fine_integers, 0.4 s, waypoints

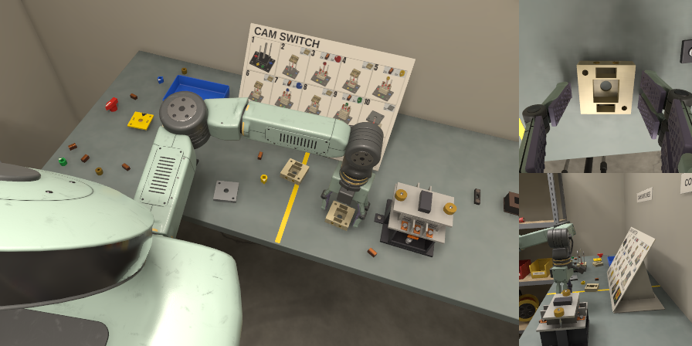R 572 -362 31, 0 0 -100, -29 -96 0, 72. Base. Camera 24 -224 885, 59 7 -80, 16 -99 2
57205,-36157,3141,31033,-4663,38,7249,0,0,0

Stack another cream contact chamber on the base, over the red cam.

57208,-36151,2975,31034,-4667,39,5448,0,0,0
